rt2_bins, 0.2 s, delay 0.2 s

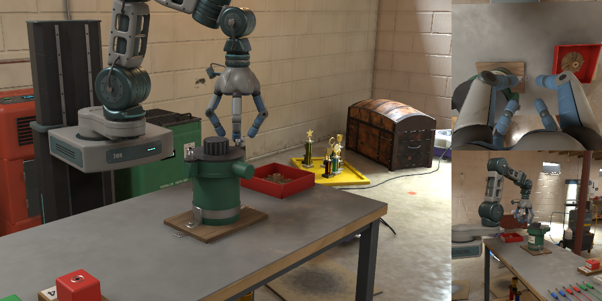R 504 140 194, -1 0 -100, 66 75 -1, 53, tips 0 -36 157, 36 0 157, 0 36 157, -40 0 158. Base. Camera 1439 -668 486, -74 61 -27, 64 77 0

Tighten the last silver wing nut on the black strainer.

0 140 120 128 128 128 128 170 128 128 128 128 128 128 128 128 128 128 128 128 128 128 128
